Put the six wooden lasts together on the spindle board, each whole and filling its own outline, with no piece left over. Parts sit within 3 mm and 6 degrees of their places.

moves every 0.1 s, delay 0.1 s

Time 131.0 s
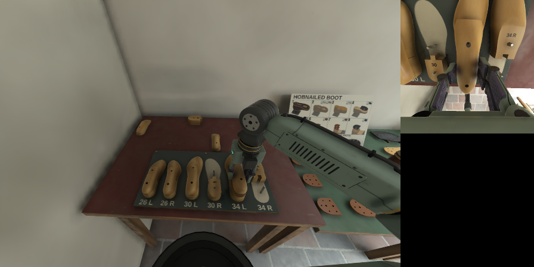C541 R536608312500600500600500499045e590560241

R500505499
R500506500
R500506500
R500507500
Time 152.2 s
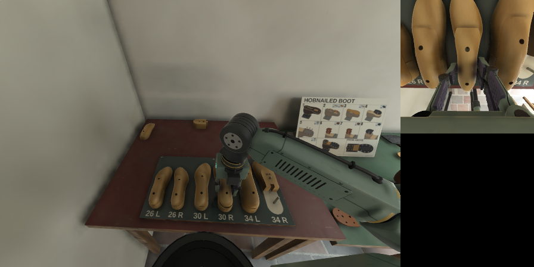C541 R523612302500600500600500497042e591565244

R500504500
hold
hold
R500500500500500500510
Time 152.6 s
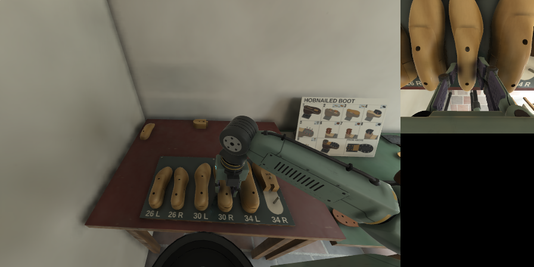C541 R523614302500600501600500497042e591566244

hold
hold
hold
hold
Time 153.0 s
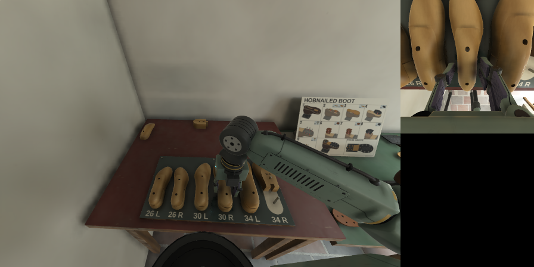C541 R523614302500600501600500497052e591566244

hold
R500493500500500500511
R500485501500501500500
R499477504500505500500e497483502
R498474509499511500500e494475507
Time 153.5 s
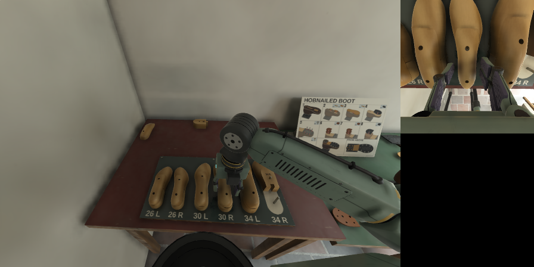C541 R523611302500600501600500496059e591565245

R497479519499523500500e492470512
R495487528500536500500e489467517
R494493535500544500500e487466520
R493495537501547500500e489480528
